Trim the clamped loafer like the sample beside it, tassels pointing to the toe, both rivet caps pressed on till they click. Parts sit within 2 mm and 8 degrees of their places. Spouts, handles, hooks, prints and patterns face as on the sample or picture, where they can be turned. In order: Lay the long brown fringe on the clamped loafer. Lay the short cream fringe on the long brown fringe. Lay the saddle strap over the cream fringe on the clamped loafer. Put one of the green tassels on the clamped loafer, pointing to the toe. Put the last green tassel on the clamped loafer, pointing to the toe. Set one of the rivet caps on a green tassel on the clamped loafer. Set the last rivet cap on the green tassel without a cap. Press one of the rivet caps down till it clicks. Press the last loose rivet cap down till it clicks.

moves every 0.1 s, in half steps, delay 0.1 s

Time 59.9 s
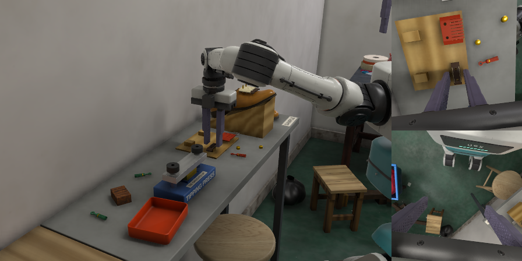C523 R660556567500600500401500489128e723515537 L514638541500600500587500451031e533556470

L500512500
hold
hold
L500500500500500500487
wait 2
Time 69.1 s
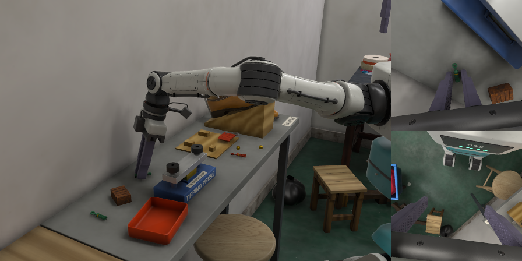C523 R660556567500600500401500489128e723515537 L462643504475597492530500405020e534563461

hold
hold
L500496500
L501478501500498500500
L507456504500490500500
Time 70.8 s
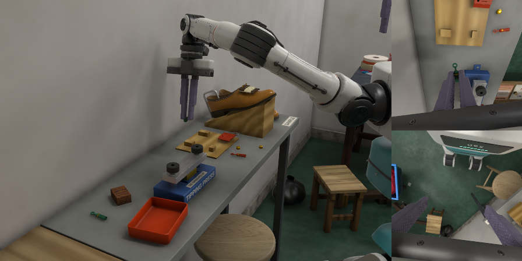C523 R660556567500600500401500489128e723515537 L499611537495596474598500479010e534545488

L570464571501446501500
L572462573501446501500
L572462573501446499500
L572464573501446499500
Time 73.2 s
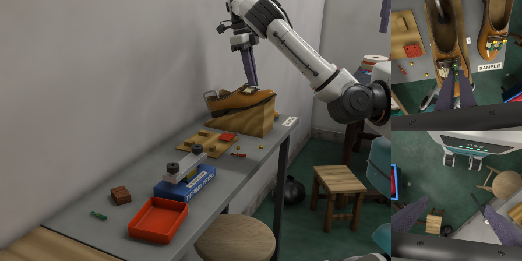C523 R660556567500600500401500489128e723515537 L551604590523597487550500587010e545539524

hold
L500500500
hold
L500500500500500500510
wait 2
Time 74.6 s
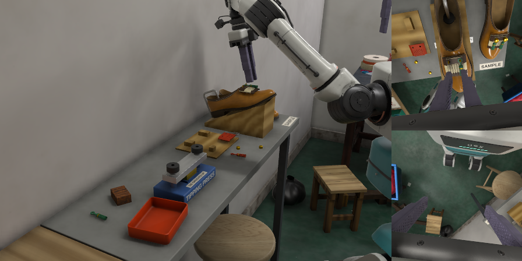C523 R660556567500600500401500489128e723515537 L547598585521597488549500587020e543538516

L438510414503500508500
L439512413503500508500
L438512411503500508500e463542411
L438512411503500508500e470546415
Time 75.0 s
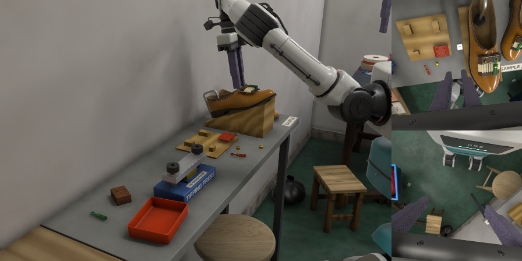C523 R660556567500600500401500489128e723515537 L533600566515599492549499587020e535544495

L439514413502502510500e493522420
L439514413502502510500e516496422
L438510411503500508500e521496421
L436510410503500508500
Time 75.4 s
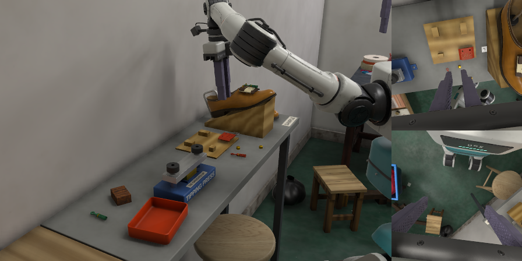C523 R660556567500600500401500489128e723515537 L520603547509599496550499587020e535547477

L436512410502500510500
L438512411502500510500
L438510411503500508500
L436510410503500508500
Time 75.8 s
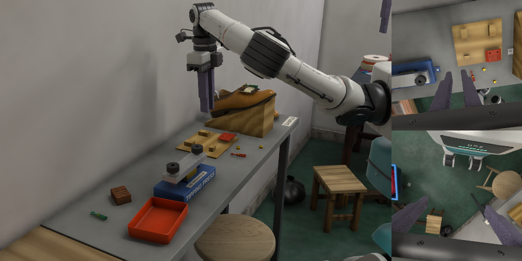C523 R660556567500600500401500489128e723515537 L506606528503600499550499587020e540551462

L438512411502500510500
L438512414502500510500
L438510414503500508500e517522461
L438510411503500508500e513528463
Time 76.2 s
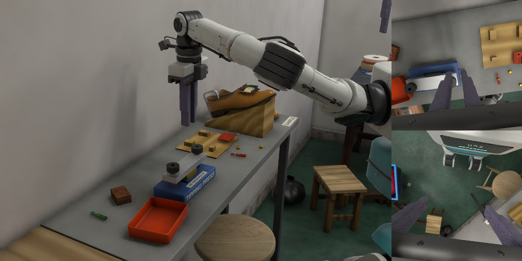C523 R660556567500600500401500489128e723515537 L493608509497600502550500587020e544555451

L438512411503500508500
L438512414503500508500
L438512414503500508500
L439514413502500510500
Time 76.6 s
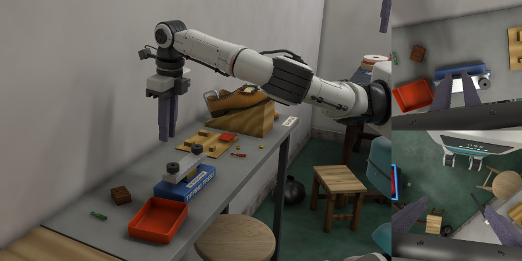C523 R660556567500600500401500489128e723515537 L479611490492600506550499586020e546560446

L439520416503500511500
L438528420505500510500
L437538424503500508500
L438548428503500508500
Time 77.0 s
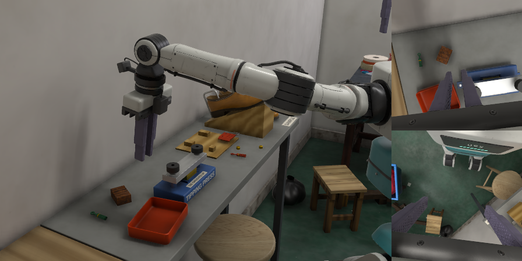C523 R660556567500600500401500489128e723515537 L466616472485598509551499586020e545565444

L441556434505500510500
L443560438503500508500
L452554446502500507500
L460542460502500507500
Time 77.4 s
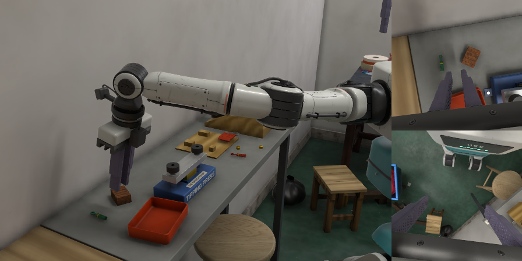C523 R660556567500600500401500489128e723515537 L453629457480597513551499586020e540574447

L477522478
hold
L500500500
hold
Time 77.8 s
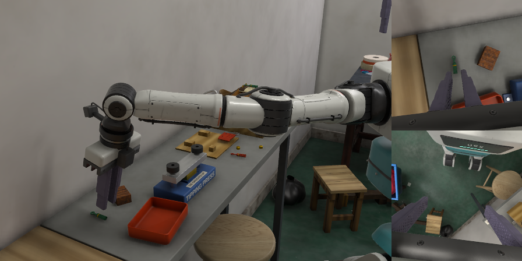C523 R660556567500600500401500489128e723515537 L449633453478597513551500586020e539576448

L497504500
L490518502500502500500
L483534503500504500500
L482538505500504500500
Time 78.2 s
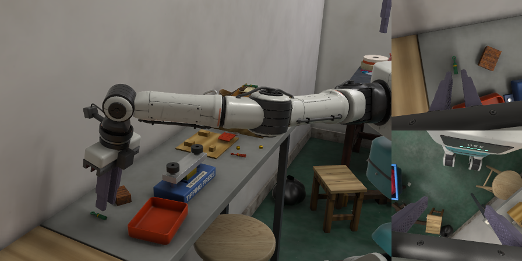C523 R660556567500600500401500489128e723515537 L448636453478597513552500586020e537578450

L486534503
L492524503
L496516502
L499508501499500501500
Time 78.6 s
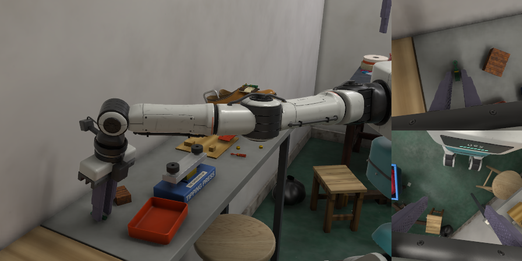C523 R660556567500600500401500489128e723515537 L445642454478597514553500585020e534581453

hold
hold
hold
L500500500500500500488
hold
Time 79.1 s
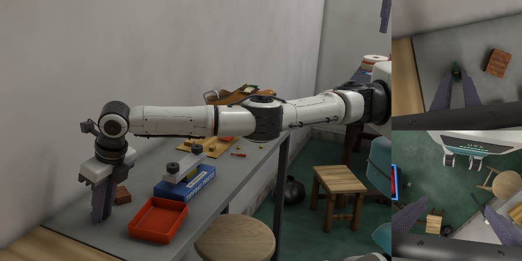C523 R660556567500600500401500489128e723515537 L445643454478597513553501585020e535581452

hold
hold
L500496500
L501482499
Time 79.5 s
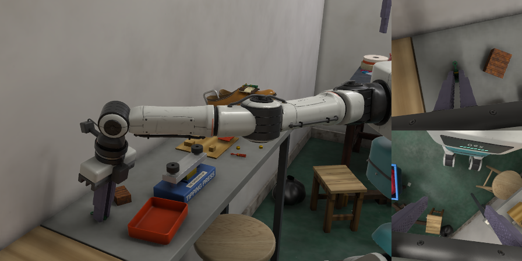C523 R660556567500600500401500489128e723515537 L445643454478597513553501585010e535581452

L504462498
L510436501
L517418508
L531418526
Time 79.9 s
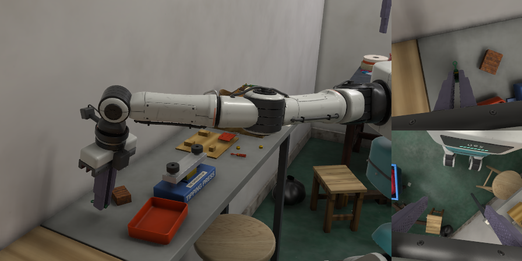C523 R660556567500600500401500489128e723515537 L447630455478597513553501585010e537574451

L544428547
L556450566501498499500
L562470577
L564482584e536484471
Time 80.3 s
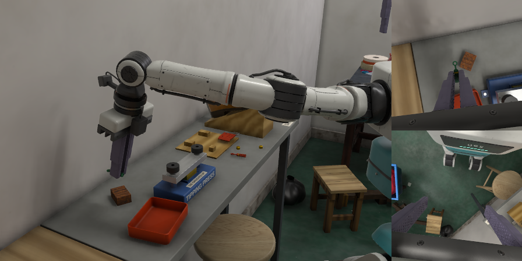C523 R660556567500600500401500489128e723515537 L459618468478597512552501585010e546565443

L564484584
L564486584
L564486584
L562484586501500499500e510488498
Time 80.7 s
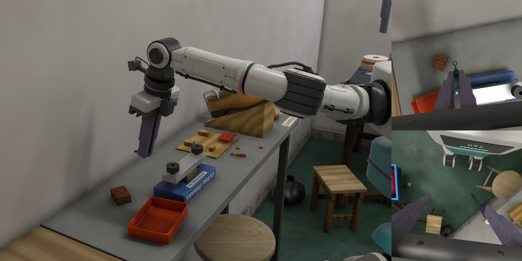C523 R660556567500600500401500489128e723515537 L473614486477597512552501585010e552561440

L562486586e494512500
L564486584e482530502
L564484584501500499500e478520509
L561482584501498499500e481498518
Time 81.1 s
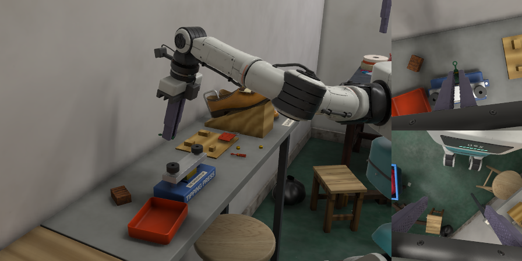C523 R660556567500600500401500489128e723515537 L487611504477597512552501586010e549564441

L562484583e480488525
L564486584
L564484584
L564484584
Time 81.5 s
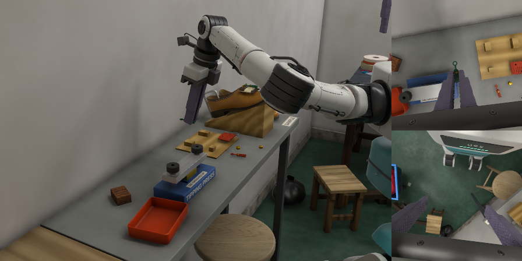C523 R660556567500600500401500489128e723515537 L500607523477597512551501586010e545560448

L562484583e475472548
L562486583501500499500e476470555
L562484583
L564484584
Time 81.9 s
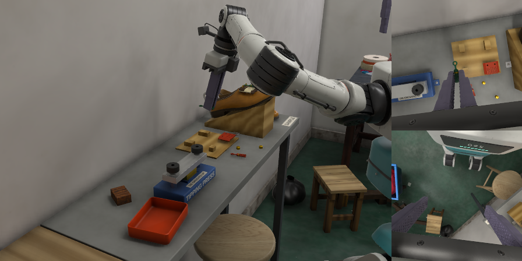C523 R660556567500600500401500489128e723515537 L514604541477597512551501586010e539555460

L562484586501498499500
L561484584
L561482584
L562484583503500500500
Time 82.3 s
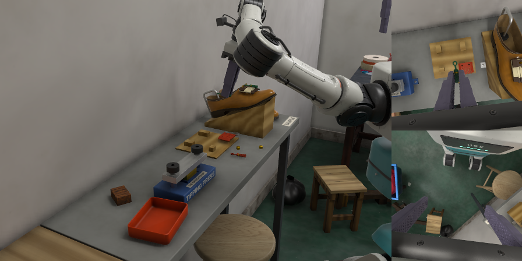C523 R660556567500600500401500489128e723515537 L528600559478597511550501587010e535548478

L564488584
L562492586e525448581
L561498584e530456583
L552504570
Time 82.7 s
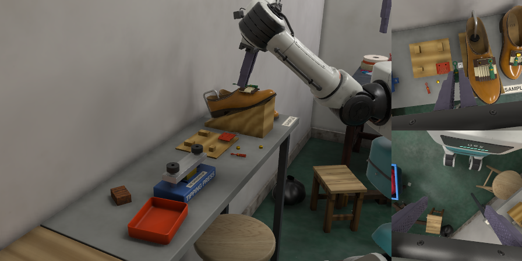C523 R660556567500600500401500489128e723515537 L542599577477597511549501587010e541536496

L541504555e520482555
L522502532e507496531
Le500502508
hold
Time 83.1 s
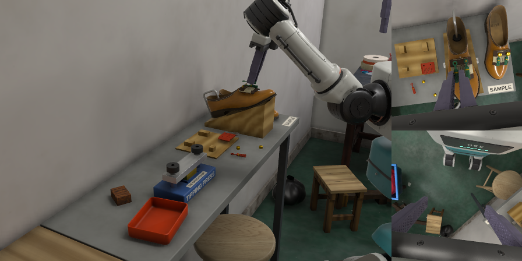C523 R660556567500600500401500489128e723515537 L548600584477597512550501587010e544534504

hold
hold
hold
L499512499
L499524499500498500500
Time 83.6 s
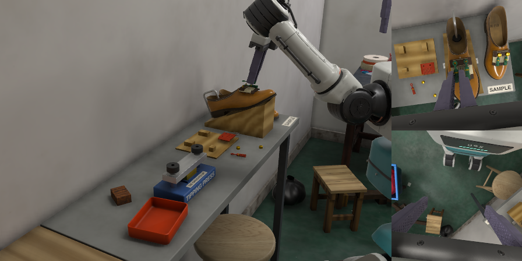C523 R660556567500600500401500489128e723515537 L548600584478597513550500587010e543534503

L500524500
L500516500
L500508500
L500504500
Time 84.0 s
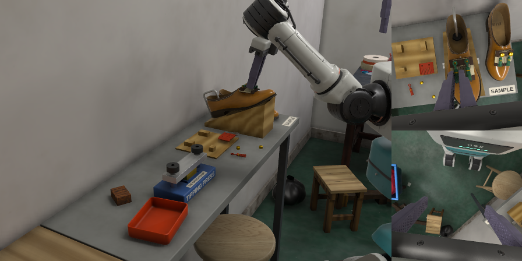C523 R660556567500600500401500489128e723515537 L548604584477597512549500587010e543535504

hold
hold
L500500500500500500507
hold
hold
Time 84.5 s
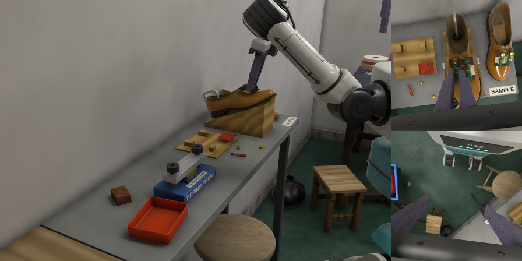C523 R660556567500600500401500489128e723515537 L548605584477597512549500587010e543535504

hold
L500498500
L500486500
L500474497
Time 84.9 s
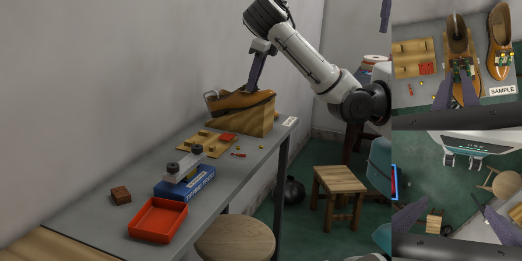C523 R660556567500600500401500489128e723515537 L548604584478597512549500587017e543535503

L502466486499500499500
L506466467498500496500
L511486439497500492500
L513514416494500489500e465538440
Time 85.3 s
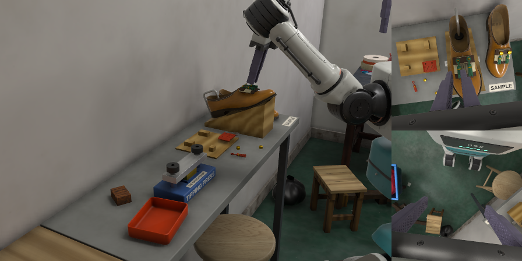C523 R660556567500600500401500489128e723515537 L548597579480597512549500587017e542535497

L511544415493500488500
L512566423490500488500
L511580433490500488500
L511584442493500488500
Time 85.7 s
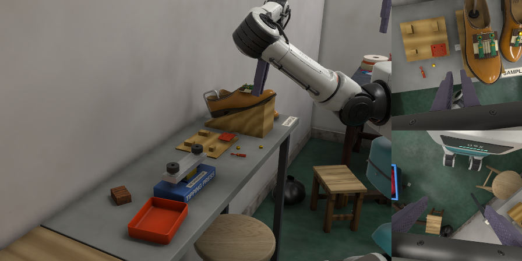C523 R660556567500600500401500489128e723515537 L551608562489599507549500587017e532549485

L511588444493500488500
L510586452491500489500
L507576466493500490500
L506562479496498493500
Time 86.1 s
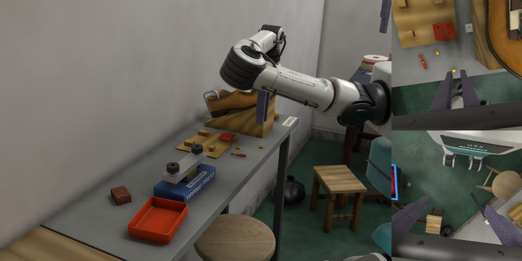C523 R660556567500600500401500489128e723515537 L553627551498600502549500587017e527563479

L502536489497498497500
hold
hold
hold
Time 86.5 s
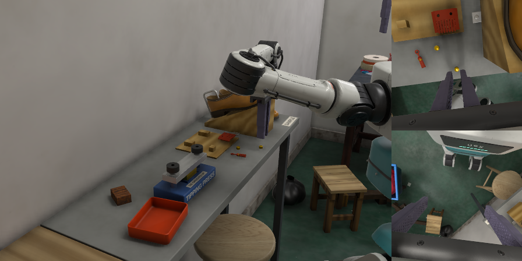C523 R660556567500600500401500489128e723515537 L554633549500600500548500587017e527563478

hold
L499520501500502500500
L497538503
L499542501
L499534501
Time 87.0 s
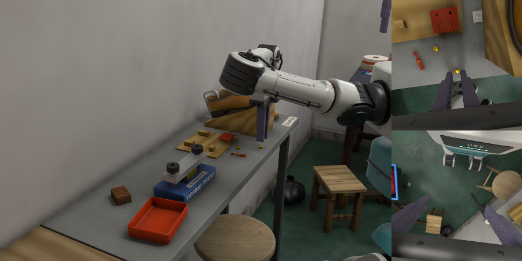C523 R660556567500600500401500489128e723515537 L553638549500600500549500587017e527564479

L500524500
L500516500
L500508500
hold
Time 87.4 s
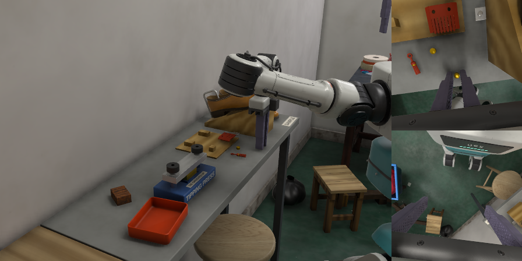C523 R660556567500600500401500489128e723515537 L553643549500600500549500587017e526564480

L500500500
hold
L500500500500500500491
hold
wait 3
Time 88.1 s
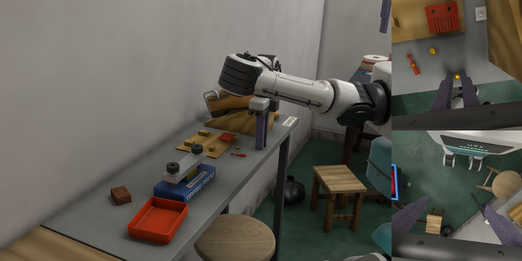C523 R660556567500600500401500489128e723515537 L553643549500600500549500587011e526564480

hold
L500496500
L500480503500500500497
L499458507500500500497
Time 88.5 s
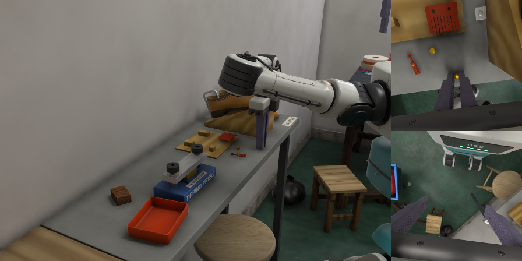C523 R660556567500600500401500489128e723515537 L553642549500600500549500587011e527564480

L496432516500500500497
L495410523500500500497e494504521
L491400530500500500504e508464529
L490400540e521430533
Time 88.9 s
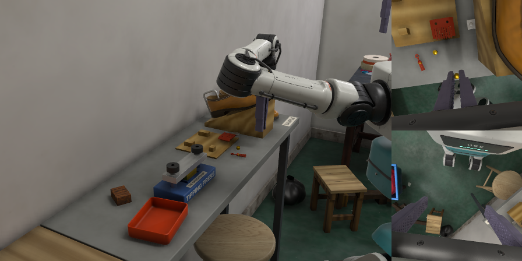C523 R660556567500600500401500489128e723515537 L552624554500600500549500587011e527562483

L490404554
L489412567500500500500
L486424580
L483438588
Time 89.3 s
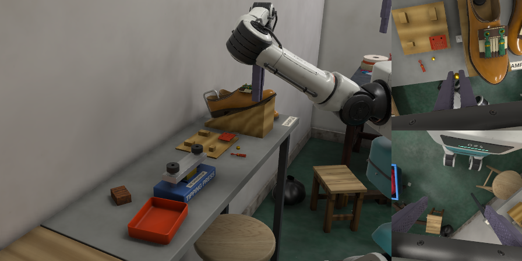C523 R660556567500600500401500489128e723515537 L550604568500600499549501587011e535544495

L482460598e534464587
L481480603e531482592
L482500590e525492581
L484510570
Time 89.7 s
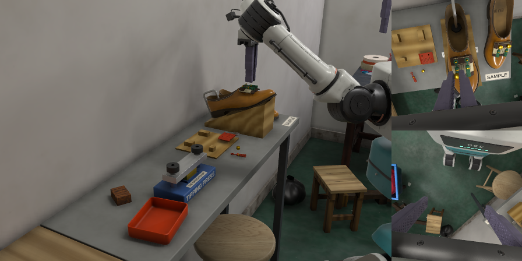C523 R660556567500600500401500489128e723515537 L546599589500600499550501587011e542538515

L487510537
hold
L497500500
hold
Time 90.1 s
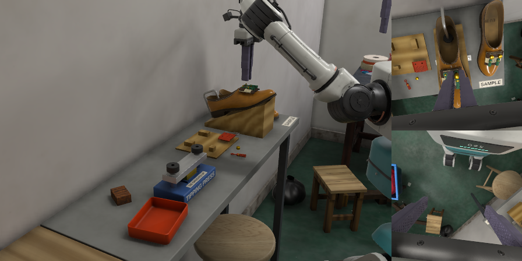C523 R660556567500600500401500489128e723515537 L545600594500600500549500587011e543538519

L500502500
L499510499
L499518499
L499518499
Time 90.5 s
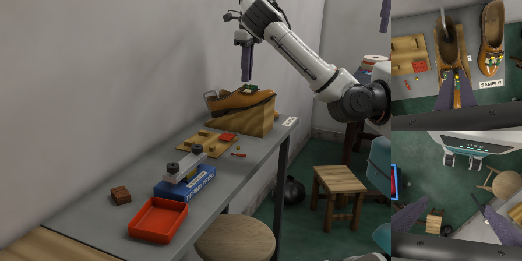C523 R660556567500600500401500489128e723515537 L545602594500600500549500587011e543539519

L500512500
L500506500
hold
hold
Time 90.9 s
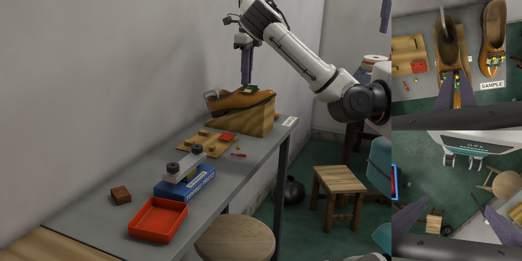C523 R660556567500600500401500489128e723515537 L545604594500600500549500587011e542539519

hold
L500500500500500500510
hold
hold
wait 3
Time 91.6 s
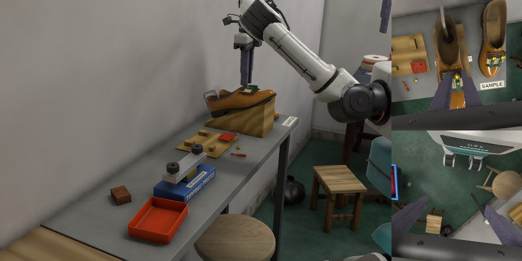C523 R660556567500600500401500489128e723515537 L545604594500600500549500587021e542539519

L500492500
L500478500
L498468484
L493468455
L483486427
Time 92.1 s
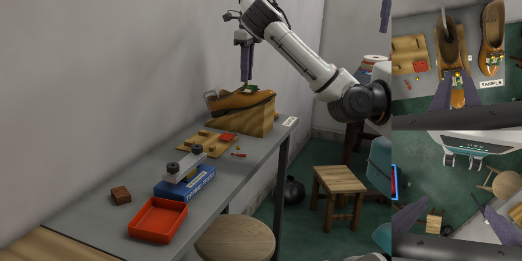C523 R660556567500600500401500489128e723515537 L544599591500600500549500587021e542538514

L480516410
L481544406e449554414
L483562413e448574421
L485566423
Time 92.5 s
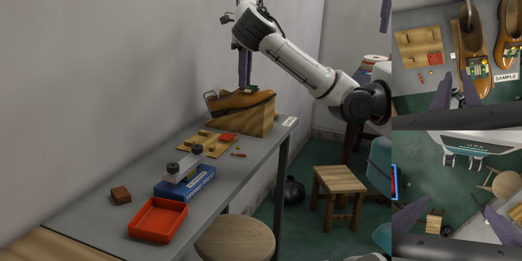C523 R660556567500600500401500489128e723515537 L540604572500600501549499587021e531549496

L488560434
L488554442e473578456
L488554448e487554455
L491556451e507508446
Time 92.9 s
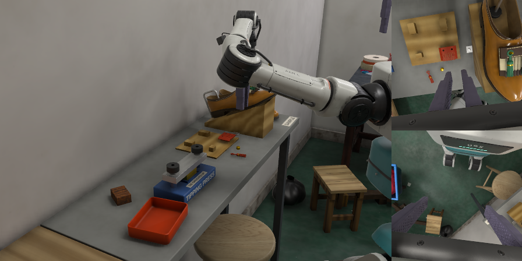C523 R660556567500600500401500489128e723515537 L538616558500600501549499587021e525566484

L493556449e522474441
L491558456
L493562469
L495546482
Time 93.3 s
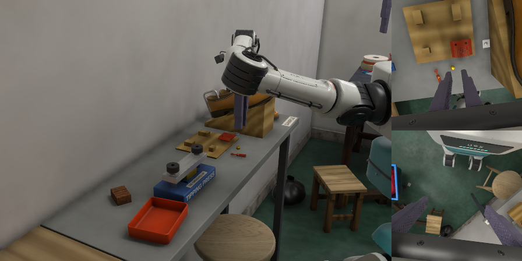C523 R660556567500600500401500489128e723515537 L536629549500600500549500587021e529562473

hold
L501502499
L500500500
hold
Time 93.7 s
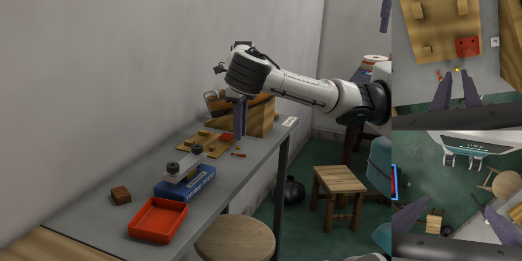C523 R660556567500600500401500489128e723515537 L536633547500600500549500587021e530561472

L499514501
L499532501
L499540501
L499536501
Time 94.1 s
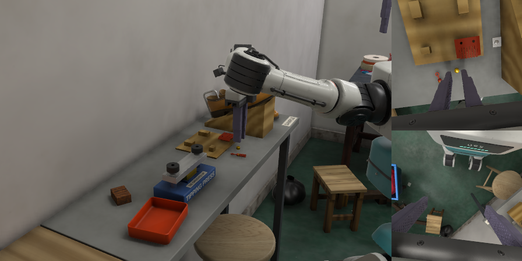C523 R660556567500600500401500489128e723515537 L535638548500600500549500587021e529562473

L499528501
L499520499
L500510500
hold
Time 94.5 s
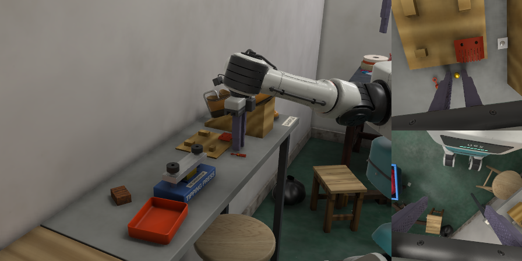C523 R660556567500600500401500489128e723515537 L535643548500600500549500587021e529562474

hold
L500500500500500500487
hold
hold
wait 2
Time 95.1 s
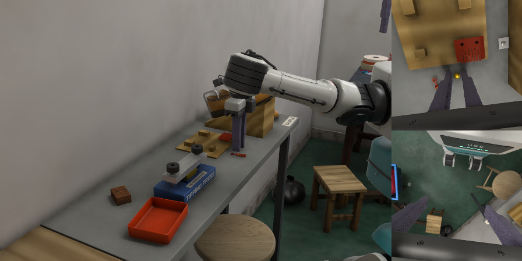C523 R660556567500600500401500489128e723515537 L535644548500600500549500587011e529562474

hold
hold
L500486500500500500497
L500470503500500500497
L502448513500500500497
